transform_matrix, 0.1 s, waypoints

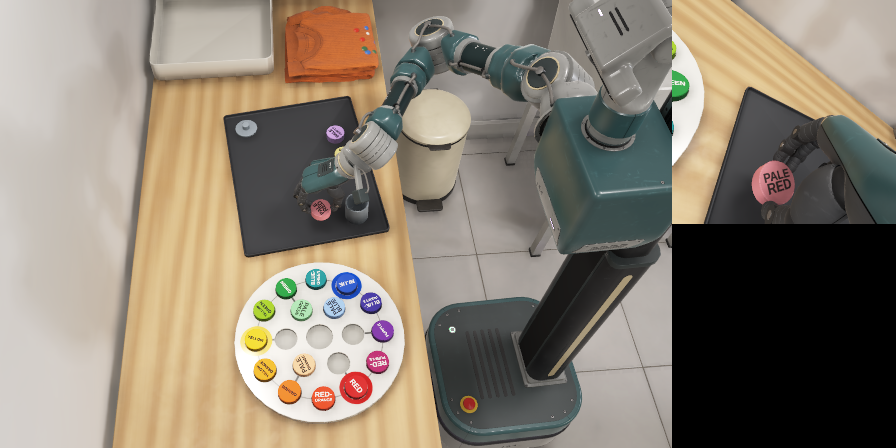R 489 -178 87, 0 -1 -100, 99 -17 0, 37, tips 15 20 124, 24 73 125, 6 72 125, -10 42 57, -22 42 51. Base. Camera 532 599 1232, -5 -54 -84, -99 11 -1
matrix: 0.170 0.986 0.001 0.489 0.985 -0.170 -0.012 -0.178 -0.011 0.003 -1.000 0.087; gripper: 0.037; thumb: 0.015 0.020 0.124; index: 0.024 0.073 0.125; middle: 0.006 0.072 0.125; ring: -0.010 0.042 0.057; little: -0.022 0.042 0.051
base: 0.000 0.000 0.000

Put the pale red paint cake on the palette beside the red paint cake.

matrix: 0.096 0.995 0.001 0.489 0.995 -0.096 -0.009 -0.142 -0.009 0.002 -1.000 0.089; gripper: 0.023; thumb: 0.016 0.033 0.122; index: 0.023 0.066 0.124; middle: 0.006 0.066 0.123; ring: -0.011 0.043 0.056; little: -0.021 0.042 0.051
base: -0.001 0.000 -0.001
